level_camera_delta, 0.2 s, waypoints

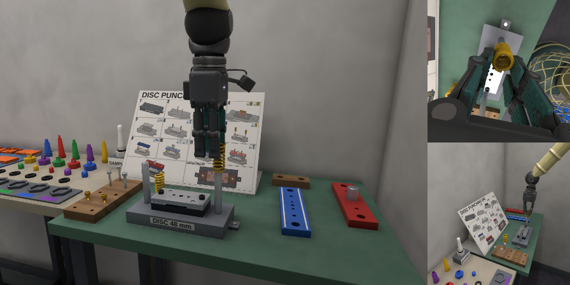R -8 139 519, 0 100 1, -29 1 -96, 26. Base. Camera 1114, 0 24 97, 100 0 0

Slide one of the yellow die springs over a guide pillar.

R500508500499500499474 B500500500
